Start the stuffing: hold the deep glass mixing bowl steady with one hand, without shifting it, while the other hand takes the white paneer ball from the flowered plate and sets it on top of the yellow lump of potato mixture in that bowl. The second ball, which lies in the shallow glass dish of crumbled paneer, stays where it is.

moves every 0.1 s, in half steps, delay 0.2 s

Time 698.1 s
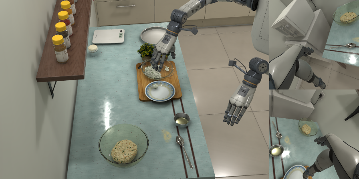C543 R525734549500600500433500426096t515488623i521606624m504606625r487607622l472604602e587683617 L592750480501600500567499574096t515512623i521394624m504394625r487393622l472396602e673722497

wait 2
Li501500500r500511501l500502501
Li502500500m501500500r500542494l502524507
Li502500500m502500500r502563467l506554496
Lr503549448l507560467
Ll505536455
Ll501509467
Ll500499485
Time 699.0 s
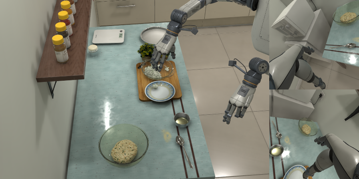C543 R525734549500600500433500426096t515488623i521606624m504606625r487607622l472604602e587683617 L592750480501600500567499574096t515512623i523395624m506394625r489458589l477453595e673722497

Lr500500498l500499496
Lr500499496l500499497
Ri501500500r500489501l500498501
Ri502500500m501500500r500458494l502476507
Rm502500500r502437467l506446496
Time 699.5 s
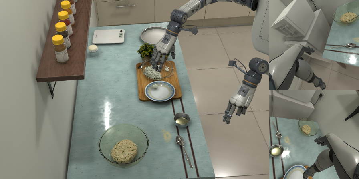C543 R525734549500600500433500426096t515488623i521606624m504606625r487607622l472604602e587683617 L592750480501600500567500574096t515512623i523394624m506394625r490461568l479461561e673722497

Rm502500500r503452448l507440467
Ri501500500l505464455
Rl501491467
Rl500501485
Rt500501500i500498501m500499500r500500495 Lt500499500i500502501m500501500
